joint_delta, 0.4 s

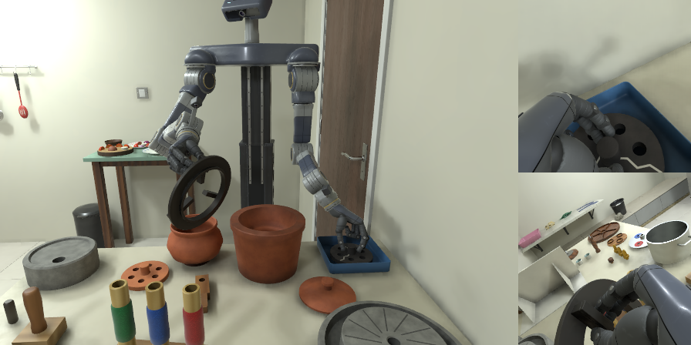R joints 29 42 -62 87 6 -43 106, 666 -48 1112, 52 73 -45, 82 -58 0, 6, tips 14 35 124, 23 56 125, 6 56 126, -10 43 56, -22 42 51. L joints 17 4 -9 78 -40 -58 106, 482 366 817, 43 0 -90, 0 -100 0, 31, tips 15 -24 125, 24 -69 125, 6 -70 125, -10 -41 64, -22 -40 57. Torso joints 705. Base. Camera 1388 182 1315, -95 -11 -28, -11 99 -1

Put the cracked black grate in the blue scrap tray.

R501501500504502496499494t508525489i498489495m500486492r500500500l501499501 L499498501535512475477513t500507500i500493500m500494500r500501501l500500502 B500500500
